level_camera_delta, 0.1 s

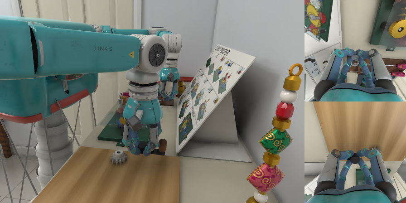R -14 257 390, 0 100 1, -61 -1 79, 16, tips 0 -14 122, 14 0 121, 0 15 122, -16 0 122. L 72 261 774, 0 100 1, -73 0 -68, 10, tips 0 11 122, 11 0 121, 0 -12 122, -12 0 122. Base. Camera 314, 1 34 94, 100 -3 0

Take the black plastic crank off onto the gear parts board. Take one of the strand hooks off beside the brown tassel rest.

R511523459500500500485t500519488i475500484m498473481r530499478 L505524501500509500490t500480487i473500481m500529479r529500479 B500500500
